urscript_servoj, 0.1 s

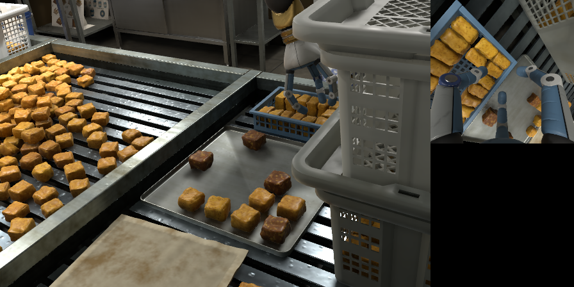R joints 61 23 59 117 8 46 -24, 465 30 98, 11 41 -90, 96 20 21, 58, tips 0 -37 146, 32 18 146, -32 19 146. Torso joints 388. Base. Camera 1372 419 590, -68 -52 -51, -56 82 -10
servoj([1.0674, 0.3946, 1.0340, 2.0425, 0.1379, 0.8075, -0.4224])
rq_move(150)
set_thumb([0.000, -0.037, 0.146])
set_index([0.032, 0.018, 0.146])
set_middle([-0.032, 0.019, 0.146])
set_torso([0.388])
set_base([0.000, 0.000, 0.0000])

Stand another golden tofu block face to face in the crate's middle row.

servoj([1.0798, 0.4941, 1.0039, 1.9803, 0.1960, 0.7150, -0.3841])
rq_move(149)
set_middle([-0.032, 0.019, 0.147])
